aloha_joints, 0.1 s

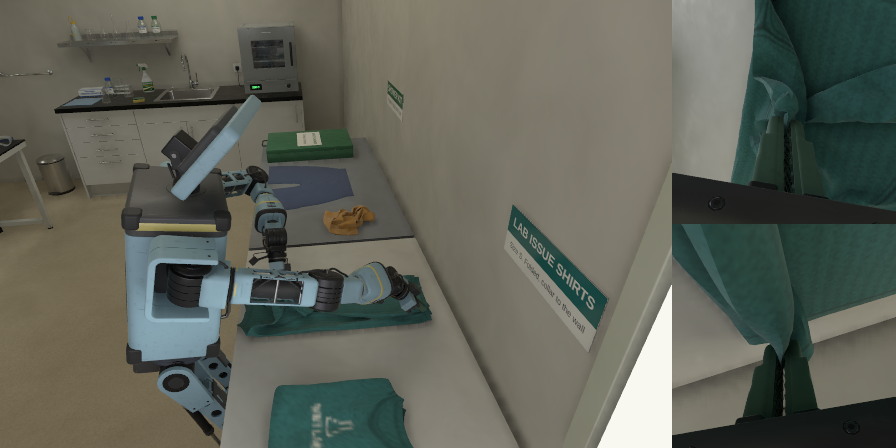R joints 86 7 -108 41 51 -36 77, 722 -124 48, 67 0 -74, 15 98 13, 4. L joints 85 45 -110 129 -111 39 -108, 263 57 82, -12 -58 -81, 18 79 -59, 3. Torso joints 495. Base. Camera 122 -1123 1042, 25 83 -50, 95 -30 -3
[1.491, 0.787, -1.920, 2.244, -1.930, 0.677, -1.890, 0.03, 1.506, 0.120, -1.882, 0.722, 0.889, -0.634, 1.342, 0.04, 0.495, 0.000, 0.000, 0.000]

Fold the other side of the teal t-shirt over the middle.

[1.470, 0.795, -1.934, 2.219, -1.933, 0.657, -1.925, 0.00, 1.492, 0.102, -1.879, 0.685, 0.898, -0.618, 1.323, 0.00, 0.495, 0.000, 0.000, 0.000]
